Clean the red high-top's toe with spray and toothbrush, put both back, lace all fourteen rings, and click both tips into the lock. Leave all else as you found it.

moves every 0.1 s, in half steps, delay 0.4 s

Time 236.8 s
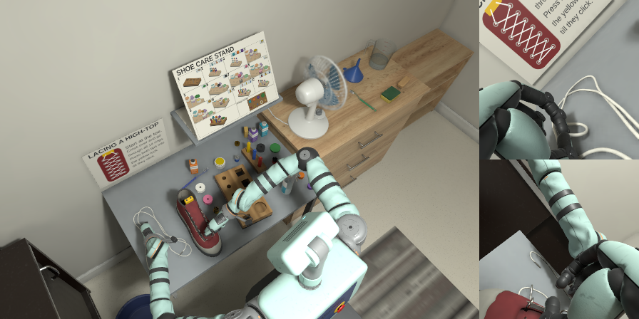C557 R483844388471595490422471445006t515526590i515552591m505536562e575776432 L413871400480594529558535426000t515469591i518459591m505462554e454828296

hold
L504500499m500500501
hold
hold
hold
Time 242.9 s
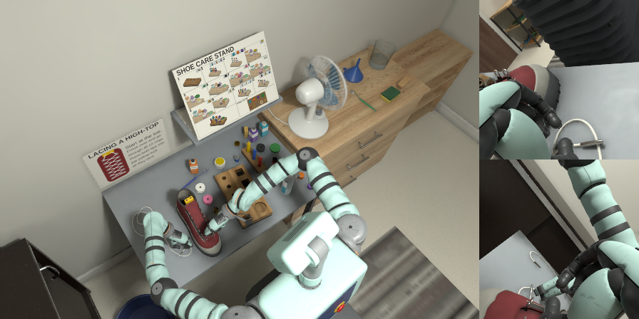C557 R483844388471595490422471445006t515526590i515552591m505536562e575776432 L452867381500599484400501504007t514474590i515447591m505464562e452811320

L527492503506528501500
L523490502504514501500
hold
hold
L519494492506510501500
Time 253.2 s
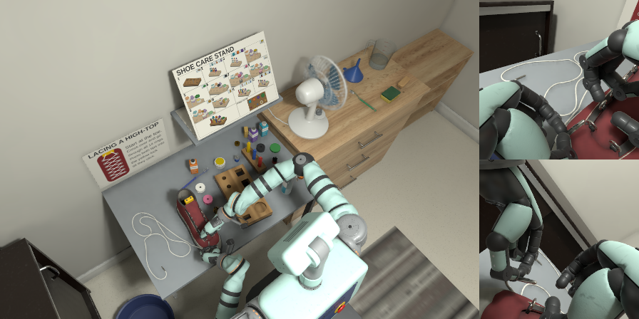C557 R478848387472595492421472445006t515526590i515552591m505536562e572783430 L481856379490564576595483527000t515469590i516456592m505463555e498856283

L504502497
hold
hold
hold
L502502498
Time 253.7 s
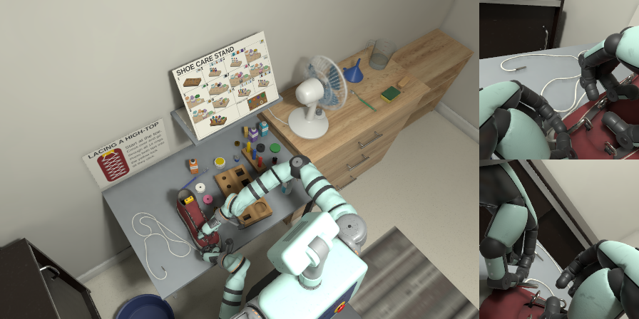C557 R476851388471595492421472445006t515526590i515552591m505536562e570784429 L480859381486560579593480532000t515469590i516456592m505463555e501857284

R509498486
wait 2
L502502498
hold
L504502497497500496500
R507500484500500500500 L504502497490502492500
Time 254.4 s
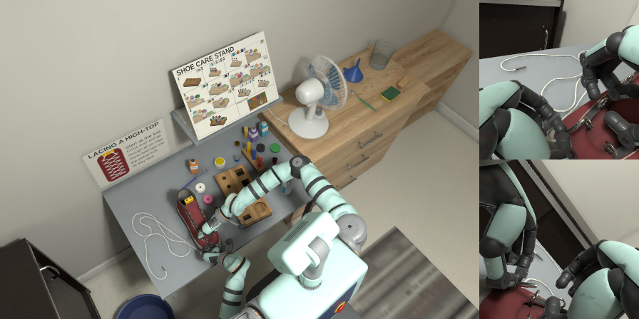C557 R476851388471595492421472445006t515526590i515552591m505536562e569784429 L480859381486560579593480532000t515469590i516456592m505463555e501857284

L502502498484504489500
L502500498481506487500
R508500488502500498500 L502500498481506487500
L504502497483504487500e508496549
R506498487500500500500 L504502497483504487500
L502502498481504487500
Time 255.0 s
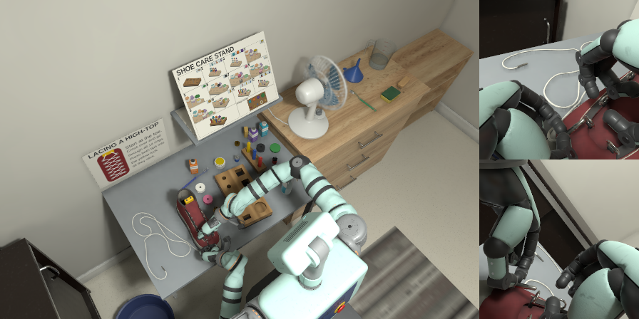C557 R476851388471595491422471445006t515526590i515552591m505536562e569785429 L480859381492567573592476532000t515469590i516456592m505463555e503857286

L502502500481504487500e507490556
R506500489502500498500 L502500500483504487500e494488554
R506500489 L502500498488502490500
L504502497493502495500e483492530
L504502497
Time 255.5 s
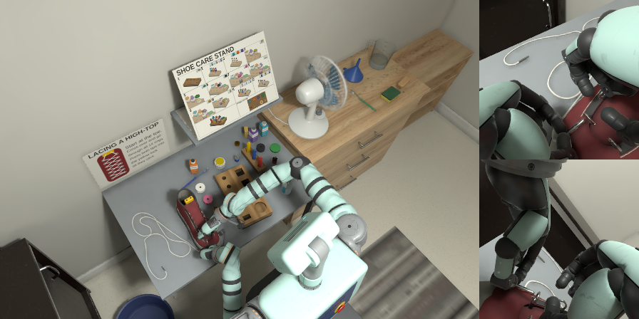C557 R476851388472596490422472445006t515526590i515552591m505536562e570786429 L480860380504579561590470533000t515469590i516457592m505463555e511857295

hold
hold
R504498489502504498500 L502500498503500504500
R504498489503506495500 L502500500505502505500
R506500489505506493500 L502500498505502505500
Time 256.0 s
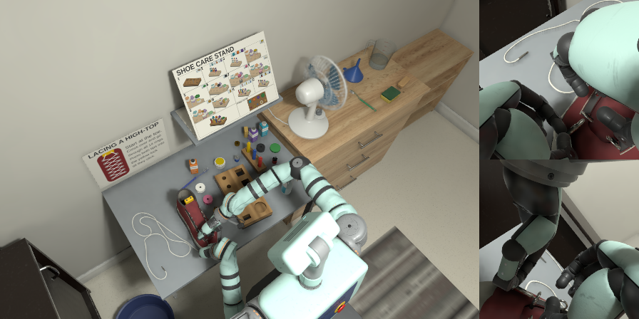C557 R476852388473596490422472444006t515526590i515552591m505536562e570786429 L480860380511583554588467534000t515469590i516457592m505463555e512856300

R506500487505504493500 L504500497505502503500
R506502489505504493500 L500498502
R508508490505504495500 L497494507502500502500
R508510490503504495500 L498494509
R506510491503506495500 L500494508
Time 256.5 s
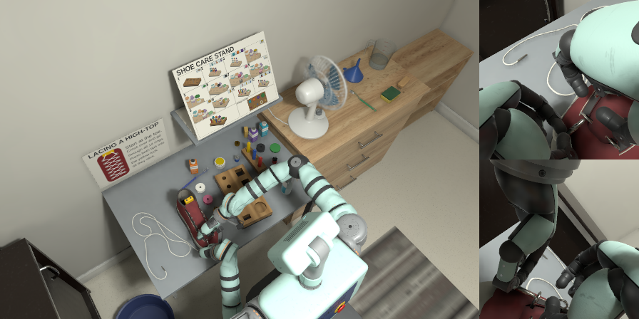C557 R476852388477597492419476446006t515526590i515552591m505536562e568783428 L480859380509582557589469532000t515469590i516457592m505463555e510857298

R506510491503506495500 L500494508
R508508490504504497500 L499494506
R508504488504502497500 L501498504
L502500500
hold
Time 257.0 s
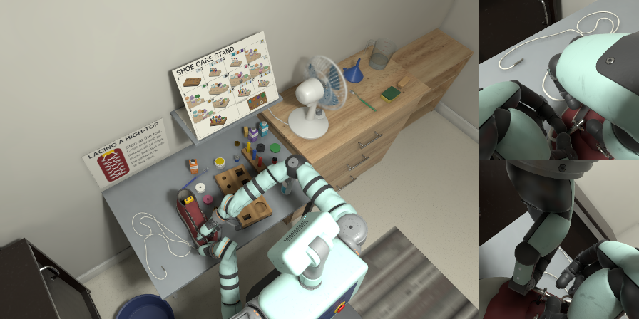C557 R476854388482598494416482449006t515526590i515552591m505536562e565780426 L479858383508581558590469531000t515469590i516457592m505463555e509856300

hold
Rt500503500i500498500
Rt500505500i501495500
hold
Ri501495500
Rt500502500i500495500
Rt500497500i500495500
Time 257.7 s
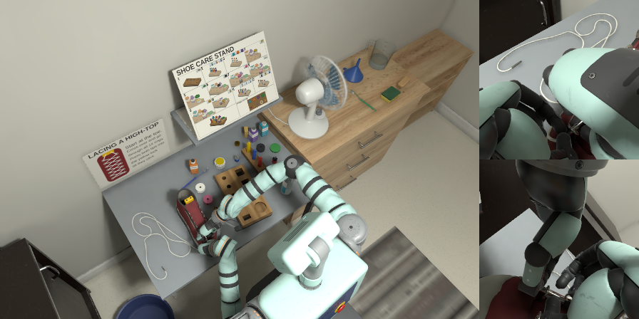C557 R476855388484599496415484449005t515527590i515552591m505536562e564780426 L478857384508581558590469531000t515469590i516457592m505463555e509856302

Rt500499500i500500499
Rt500501499i500499499m500500499
Rt500505498i500497498m500500497
hold
Rt500503499i500498499m500500497
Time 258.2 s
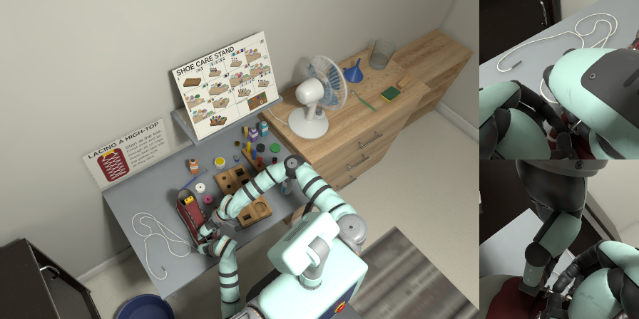C557 R476855388484599496415484449000t515531590i516545592m505536562e564780426 L478857384508581558590469531000t515469590i516457592m505463555e509856302

Rm500500497
hold
Rm500500498 Lt500497499i500503499
Lt500499500i500501500
Lt500501500i500499500
